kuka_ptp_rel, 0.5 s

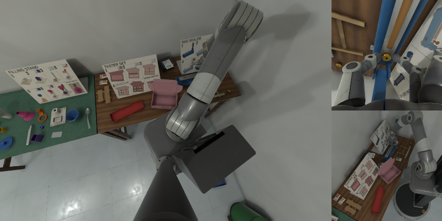R joints 65 51 16 95 -48 36 -30, 409 -519 104, 0 -21 -98, 100 -2 0, 29, tips 0 -27 176, 30 121 161, 0 25 178, -30 117 164. Torso joints 890. Camera -11 128 913, 31 -19 -93, -51 -86 0

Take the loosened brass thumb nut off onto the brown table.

PTP_REL {A1 -2.90, A2 0.36, A3 -2.70, A4 -1.64, A5 2.24, A6 2.29, A7 8.55}
GRIP(7.8)
SET_thumb({thumb_x 0.0, thumb_y 8.3, thumb_z -2.7})
SET_index({index_x 0.0, index_y -3.0, index_z 2.1})
SET_middle({middle_x 0.0, middle_y -11.2, middle_z -3.4})
SET_ring({ring_x 0.0, ring_y 0.6, ring_z 0.3})
